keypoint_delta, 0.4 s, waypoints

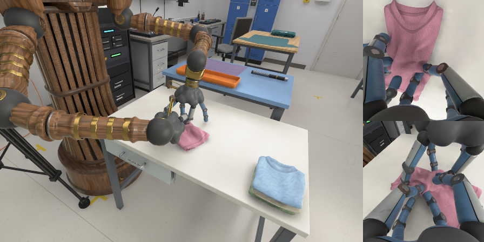R -15 482 654, 10 54 83, 59 64 -49, 0, tips 0 -11 178, 45 0 179, 0 9 177, -48 0 179. L 43 496 724, -11 99 -4, -34 0 94, 2, tips 0 11 179, 116 0 177, 1 -11 177, -118 0 176. Base. Camera 1231, 4 57 82, 100 -6 0

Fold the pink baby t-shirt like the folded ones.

R499499501500503498501503498t500525483i501500501m499467474r500500500 L502485508504500495501500503t500488492i496500502m499515491r505500502 B500500500
